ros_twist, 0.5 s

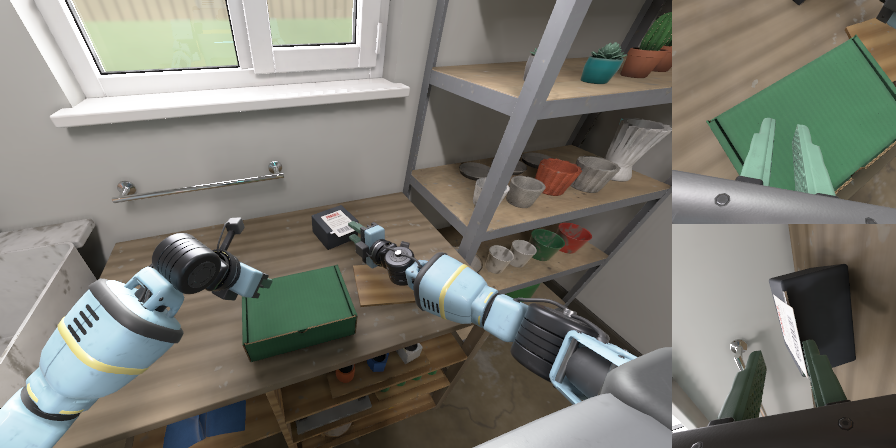R 738 -255 95, 95 23 -20, -20 -5 -98, 35. L 576 18 156, 40 -41 -82, -72 -70 0, 18. Base. Camera 163 -25 626, 74 -23 -63, -29 -96 0

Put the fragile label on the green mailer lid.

right_twist: {linear: {x: 0.040, y: 0.013, z: -0.021}, angular: {x: 0.00, y: 0.00, z: 0.00}}
right_gripper: {position: 0.035}
left_twist: {linear: {x: 0.000, y: 0.000, z: 0.000}, angular: {x: 0.00, y: 0.00, z: 0.00}}
left_gripper: {position: 0.018}
cmd_vel: {linear: {x: 0.000, y: 0.000}, angular: {z: 0.000}}
